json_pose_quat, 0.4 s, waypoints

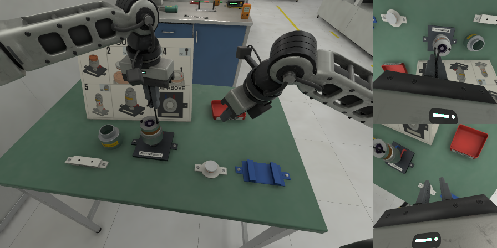R 413 -195 182, 40 15 -91, 37 -93 1, 24. L 484 -4 196, 1 0 -100, 47 88 0, 3. Base. Head -12 47. Camera 118 -17 494, 67 -14 -73, -21 -98 0
{"right": {"position": [0.413, -0.195, 0.182], "rotation": [0.037, -0.959, -0.182, -0.214], "gripper": 0.024}, "left": {"position": [0.484, -0.004, 0.196], "rotation": [0.006, 0.243, 0.970, 0.000], "gripper": 0.003}, "base": [0.000, 0.000, 0.000], "head": [-0.208, 0.820]}

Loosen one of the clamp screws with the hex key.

{"left": {"position": [0.484, -0.004, 0.194], "rotation": [0.006, 0.190, 0.982, 0.000], "gripper": 0.000}}
